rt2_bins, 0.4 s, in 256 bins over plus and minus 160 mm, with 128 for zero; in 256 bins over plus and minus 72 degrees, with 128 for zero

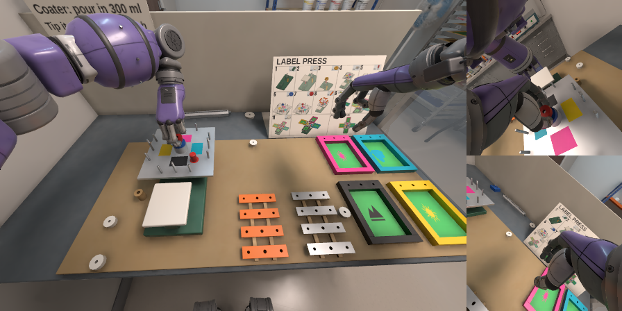R 480 -301 228, -1 0 -100, 97 25 -1, 39, tips 15 20 124, 24 74 125, 6 73 125, -10 40 66. L 517 147 154, 1 -1 -100, 100 4 1, 23, tips 15 -28 124, 24 -65 125, 6 -66 126, -10 -43 56. Base. Head -2 50. Camera 177 -3 463, 65 -3 -76, -4 -100 0

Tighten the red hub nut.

0 128 128 128 128 128 128 151 128 128 128 128 128 128 128 128 128 128 128 128 128 128 128 128 128 134 187 130 138 130 129 121 129 128 121 130 128 128 128 128 128 128 128 128
